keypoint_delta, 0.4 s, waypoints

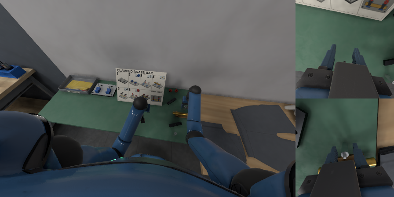R 324 743 436, 0 100 0, 98 0 -20, 42. L -28 657 363, 5 94 34, 99 0 -14, 46. Base. Head 9 54. Camera 1621, 0 81 58, 100 0 0

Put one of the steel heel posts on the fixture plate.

R500502499540501493461501509 L500500500 B500500500
